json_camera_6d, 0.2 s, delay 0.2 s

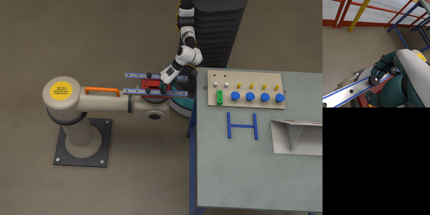R 40 -108 1854, -3 47 88, -81 51 -29, 32, tips 15 24 124, 24 71 125, 6 71 125, -10 40 66, -21 39 59. Base. Camera 2524, 2 -47 -88
{"arm": {"position": [0.040, -0.108, 1.854], "rotation": [0.587, 0.722, -0.367, -0.809, 0.509, -0.294], "gripper": 0.032, "thumb": [0.015, 0.024, 0.124], "index": [0.024, 0.071, 0.125], "middle": [0.006, 0.071, 0.125], "ring": [-0.010, 0.040, 0.066], "little": [-0.021, 0.039, 0.059]}, "base": [0.000, 0.000, 0.000]}

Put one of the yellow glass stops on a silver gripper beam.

{"arm": {"position": [0.103, -0.107, 1.855], "rotation": [0.971, 0.220, -0.095, -0.239, 0.852, -0.466], "gripper": 0.034, "thumb": [0.015, 0.022, 0.124], "index": [0.024, 0.071, 0.125], "middle": [0.006, 0.072, 0.125], "ring": [-0.010, 0.040, 0.066], "little": [-0.021, 0.039, 0.060]}, "base": [0.000, 0.000, 0.000]}
